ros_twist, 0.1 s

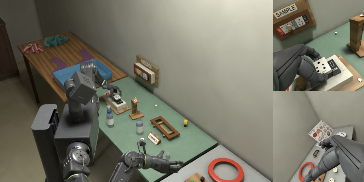R 494 -212 406, 58 72 -37, 75 -65 -9, 81, tips 13 -10 103, 18 89 104, 3 90 105, -11 90 102, -24 88 86. L 175 715 89, 24 -24 -94, -82 -57 -6, 40, tips 13 -12 105, 20 -64 105, 5 -64 105, -8 -36 47, -18 -35 43. Base. Camera 384 -1130 1378, -3 83 -56, 100 1 -4

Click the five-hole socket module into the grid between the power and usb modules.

right_twist: {linear: {x: 0.000, y: 0.000, z: 0.000}, angular: {x: 0.00, y: 0.00, z: 0.00}}
right_gripper: {position: 0.081}
right_thumb: {thumb_x: 0.000, thumb_y: 0.000, thumb_z: 0.000}
right_index: {index_x: 0.000, index_y: 0.000, index_z: 0.000}
right_middle: {middle_x: 0.000, middle_y: 0.000, middle_z: 0.000}
right_ring: {ring_x: 0.000, ring_y: 0.000, ring_z: 0.000}
right_little: {little_x: 0.000, little_y: 0.000, little_z: 0.000}
left_twist: {linear: {x: 0.001, y: -0.002, z: -0.042}, angular: {x: 0.00, y: 0.00, z: 0.00}}
left_gripper: {position: 0.025}
left_thumb: {thumb_x: 0.000, thumb_y: 0.000, thumb_z: 0.000}
left_index: {index_x: 0.000, index_y: 0.000, index_z: 0.000}
left_middle: {middle_x: 0.000, middle_y: 0.000, middle_z: 0.000}
left_ring: {ring_x: 0.000, ring_y: 0.000, ring_z: 0.000}
left_little: {little_x: 0.000, little_y: 0.000, little_z: 0.000}
cmd_vel: {linear: {x: 0.000, y: 0.000}, angular: {z: 0.00}}
